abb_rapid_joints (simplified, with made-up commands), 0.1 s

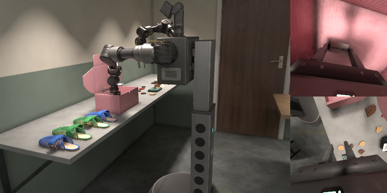R joints 131 44 -125 115 -75 23 -116, 471 -344 287, 0 -1 -100, 100 0 0, 35. L joints 92 -7 -126 73 -55 11 -6, 537 12 21, 0 0 -100, 1 -100 0, 67. Torso joints 772. Base. Camera -358 1444 522, 40 -88 -24, -91 -40 -3
T_ROB_R: MoveAbsJ [130.7,44.2,-124.8,114.6,-75.1,23.3,-115.5], v10, fine, tool0;
T_ROB_R: g_MoveTo 34.7;
T_ROB_L: MoveAbsJ [91.6,-6.7,-126.4,73.5,-55.1,11.4,-6.2], v10, fine, tool0;
T_ROB_L: g_MoveTo 66.8;
Set_torso [772.0];
Set_base [0.0,0.0,0.0];

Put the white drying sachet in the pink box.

T_ROB_L: MoveAbsJ [91.7,-6.6,-126.4,73.5,-55.1,11.4,-6.2], v10, fine, tool0;
T_ROB_L: g_MoveTo 72.4;
